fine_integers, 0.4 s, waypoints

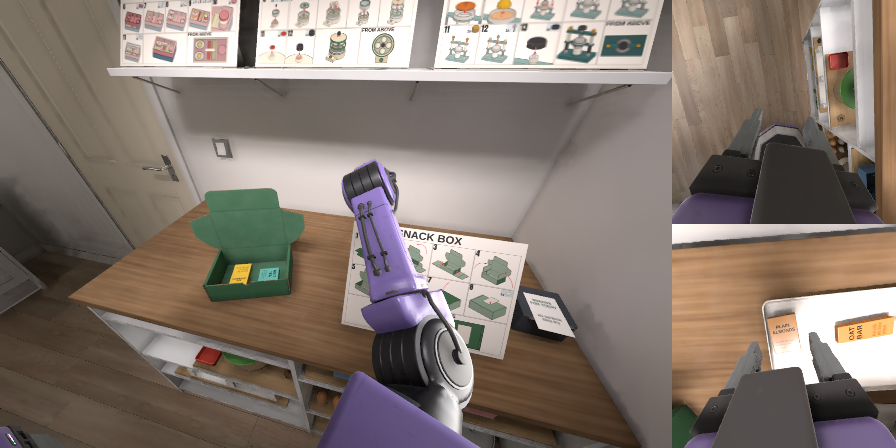R 345 -784 89, 6 -14 -99, -91 -42 0, 68. L 484 113 166, 34 0 -94, -1 -100 0, 60. Base. Head -59 36. Camera 95 -74 619, 42 -69 -59, -86 -52 0
34541,-78368,8853,25691,-16382,1999,6816,48407,11263,16604,30925,-141,5483,6011,0,0,0,-10283,6295

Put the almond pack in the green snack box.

34724,-78297,2979,25907,-16094,1954,6816,48404,11197,16582,30929,-142,5482,6011,2,1,-1,-10279,6296
